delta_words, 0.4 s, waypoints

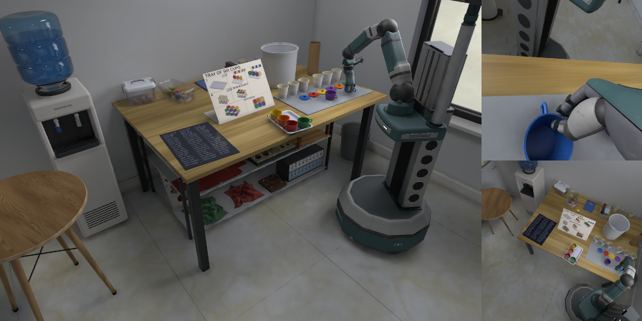R 689 880 2094, 17 89 42, -10 44 -89, 0, tips 15 42 123, 21 54 125, 4 53 124. Base. Camera 1678, -2 56 83, 100 4 0

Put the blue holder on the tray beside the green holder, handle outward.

R left 13 up 67 near 12 ccw 3t502512495i500491496m500496498 B500500500
